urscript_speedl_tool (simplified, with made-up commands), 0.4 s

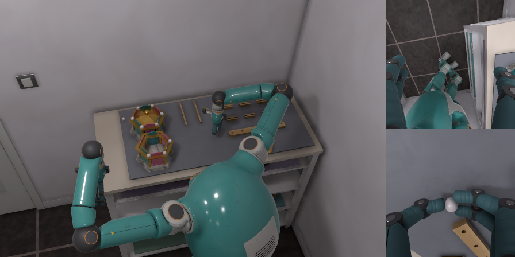R 143 1642 1395, 0 100 -1, 31 1 95, 10, tips 0 -15 129, 12 11 130, -12 12 130. L -339 1395 887, 0 100 -1, -1 1 100, 126, tips 0 75 145, 12 -74 147, -12 -74 147. Base. Camera 1682, 1 76 65, 100 -1 0

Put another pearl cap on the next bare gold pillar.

right: speedl(in_tool([0.178, -0.122, -0.091, 0.00, 0.00, 0.17]), a=5)
right: rq_move(239)
right: set_thumb([0.000, 0.000, 0.000])
right: set_index([0.000, 0.001, 0.003])
right: set_middle([0.000, 0.003, 0.002])
left: speedl(in_tool([0.000, 0.000, 0.000, 0.00, 0.00, 0.00]), a=5)
left: rq_move(0)
left: set_thumb([0.000, 0.000, 0.000])
left: set_index([0.000, 0.000, 0.000])
left: set_middle([0.000, 0.000, 0.000])
set_base([0.000, 0.000, 0.000])
